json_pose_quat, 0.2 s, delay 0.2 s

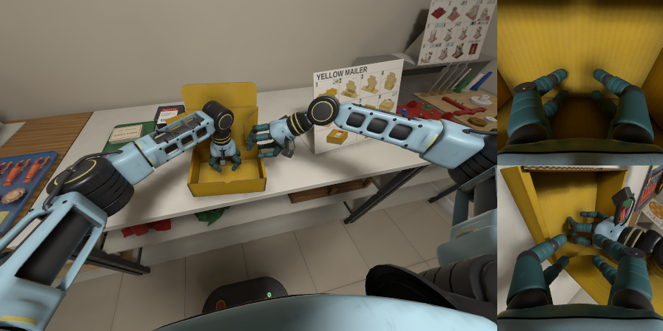R 502 -108 130, 26 68 -69, 7 69 72, 36, tips 19 -26 131, 19 26 131, -19 26 131, -19 -26 131. L 539 -4 18, 4 0 -100, 8 100 0, 36, tips 19 26 131, 19 -26 131, -19 -26 131, -19 26 131. Base. Head -10 50. Camera 127 -16 504, 63 -11 -77, -18 -98 0
{"right": {"position": [0.502, -0.108, 0.130], "rotation": [0.106, 0.081, 0.914, 0.382], "gripper": 0.036, "thumb": [0.019, -0.026, 0.131], "index": [0.019, 0.026, 0.131], "middle": [-0.019, 0.026, 0.131], "ring": [-0.019, -0.026, 0.131]}, "left": {"position": [0.539, -0.004, 0.018], "rotation": [0.020, 0.041, 0.999, -0.002], "gripper": 0.036, "thumb": [0.019, 0.026, 0.131], "index": [0.019, -0.026, 0.131], "middle": [-0.019, -0.026, 0.131], "ring": [-0.019, 0.026, 0.131]}, "base": [0.000, 0.000, 0.000], "head": [-0.182, 0.878]}

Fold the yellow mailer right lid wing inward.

{"right": {"position": [0.458, -0.136, 0.134], "rotation": [0.091, 0.074, 0.940, 0.321], "middle": [-0.019, 0.025, 0.131], "ring": [-0.019, -0.027, 0.131]}, "left": {"position": [0.539, -0.004, 0.009], "rotation": [0.024, 0.039, 0.999, -0.011], "gripper": 0.040, "thumb": [0.019, 0.029, 0.133], "index": [0.019, -0.027, 0.131], "middle": [-0.019, -0.025, 0.131]}}
